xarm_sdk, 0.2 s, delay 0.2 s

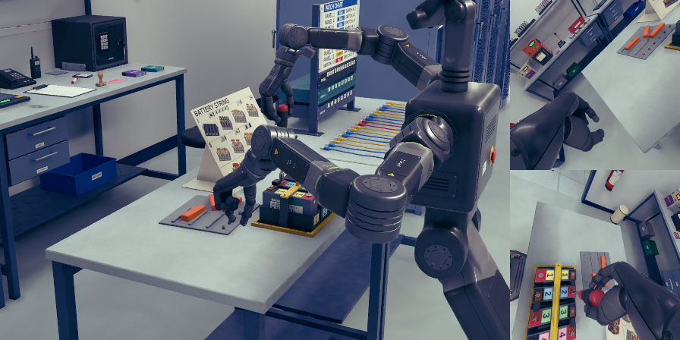R 494 -153 308, -17 -25 -95, 54 78 -31, 29, tips 15 23 124, 24 66 125, 6 68 125, -10 42 58, -22 41 53. L 366 372 201, 0 0 -100, -99 17 0, 6, tips 16 -32 124, 16 -62 126, 6 -43 74, -10 -40 66, -22 -39 59. Base. Camera -306 1658 792, 42 -85 -31, -90 -44 0
right.set_servo_cartesian([494.5, -153.3, 307.9, -162.2, 0.2, 145.2])
right.set_gripper_position(253)
right.move_thumb(15.0, 23.3, 124.3)
right.move_index(23.8, 66.0, 124.9)
right.move_middle(6.3, 67.8, 125.5)
right.move_ring(-9.8, 42.2, 57.6)
right.move_little(-21.7, 40.7, 52.8)
left.set_servo_cartesian([366.0, 371.7, 200.9, 179.9, -0.2, -99.5])
left.set_gripper_position(53)
left.move_thumb(15.5, -31.9, 124.0)
left.move_index(15.9, -62.5, 125.7)
left.move_middle(6.2, -43.3, 73.9)
left.move_ring(-9.8, -40.4, 65.6)
left.move_little(-21.6, -39.3, 59.5)
base.move(0.0, 0.0, 0.0)

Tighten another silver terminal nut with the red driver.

right.set_servo_cartesian([493.9, -154.4, 306.4, -163.0, 0.3, 152.0])
right.set_gripper_position(278)
right.move_thumb(15.1, 22.2, 124.4)
right.move_index(23.7, 67.1, 124.9)
right.move_middle(6.3, 68.8, 125.5)
right.move_ring(-9.8, 42.2, 58.6)
right.move_little(-21.0, 40.6, 53.5)
left.set_servo_cartesian([366.2, 371.7, 200.8, 179.9, -0.2, -99.5])
left.set_gripper_position(55)
left.move_thumb(15.4, -31.7, 124.0)
left.move_index(15.8, -62.4, 125.7)
left.move_middle(6.1, -43.3, 74.0)
left.move_little(-21.1, -39.4, 58.8)
base.move(0.1, 0.1, 0.0)
